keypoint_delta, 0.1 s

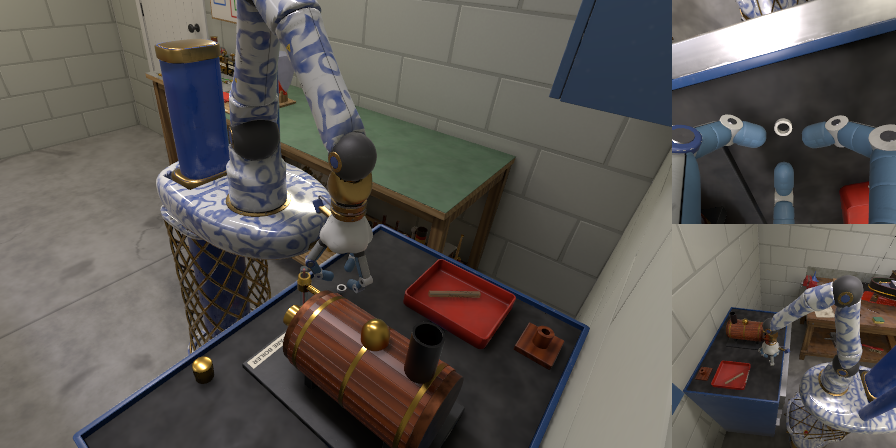R 38 511 561, 0 100 0, 100 0 8, 35, tips 0 -26 133, 22 13 132, -22 13 133. Base. Camera 540, 3 57 82, 100 -5 0

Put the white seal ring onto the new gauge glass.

R499519501510499500491499499t500506500i496498500m504498500 B500500500
